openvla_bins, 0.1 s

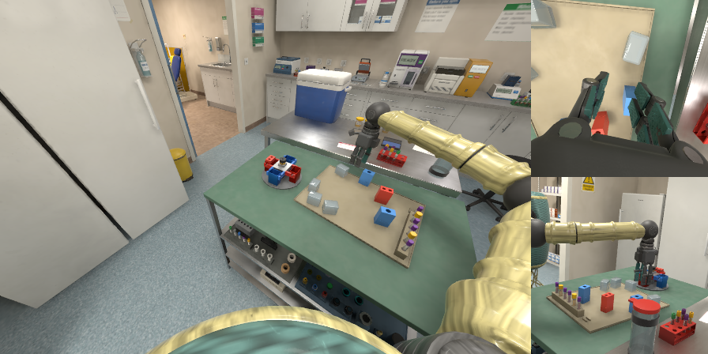R 457 -82 868, 0 77 64, 81 -37 44, 46. Base. Head -12 40. Camera 640, 0 -77 -64

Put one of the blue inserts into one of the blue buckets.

139 132 128 127 123 123 104 128 128 128 128 128
